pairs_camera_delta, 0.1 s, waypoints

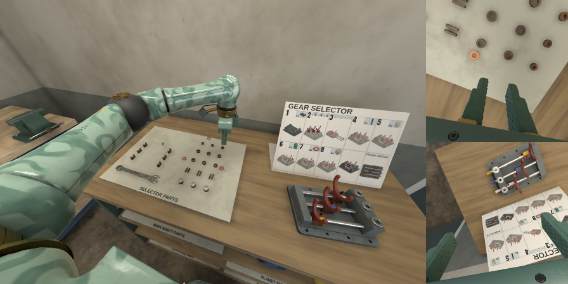R 509 -106 186, 0 75 66, -93 -24 27, 110. L 47 -11 590, 0 75 66, 12 -66 74, 25. Base. Camera 525, 0 -75 -66

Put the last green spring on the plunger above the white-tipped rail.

R: position x=+0 y=+0 z=+0 rotation rx=+0.1 ry=+0.1 rz=-0.1 | L: position x=+0 y=+0 z=+0 | base forward=+2 left=+86 turn_left=+1.2
